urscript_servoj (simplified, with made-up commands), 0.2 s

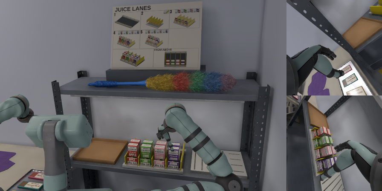R joints 31 91 41 123 138 -120 58, 416 -355 166, 15 -13 -98, 92 39 9, 81, tips 13 -11 103, 18 89 104, 3 90 106. L joints 121 85 -60 116 130 -110 89, 492 208 188, 0 0 -100, -99 13 0, 48, tips 12 -9 104, 17 -70 105, 4 -70 105. Torso joints 123. Base. Camera -478 -273 648, 96 1 -29, -1 -100 -4
right: servoj([0.5328, 1.5819, 0.7156, 2.1455, 2.4075, -2.1027, 1.0101])
right: rq_move(0)
right: set_thumb([0.013, -0.011, 0.103])
right: set_index([0.018, 0.089, 0.104])
right: set_middle([0.003, 0.090, 0.106])
left: servoj([2.1194, 1.4894, -1.0444, 2.0218, 2.2743, -1.9120, 1.5619])
left: rq_move(104)
left: set_thumb([0.012, -0.009, 0.104])
left: set_index([0.017, -0.070, 0.105])
left: set_middle([0.004, -0.070, 0.105])
set_torso([0.123])
set_base([0.000, 0.000, 0.0000])

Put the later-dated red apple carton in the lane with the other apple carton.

right: servoj([0.4122, 1.6132, 0.8628, 2.1228, 2.5044, -2.2124, 1.1909])
right: set_index([0.018, 0.089, 0.105])
left: servoj([2.1199, 1.4893, -1.0446, 2.0221, 2.2741, -1.9129, 1.5625])
set_base([0.000, 0.000, -0.0004])
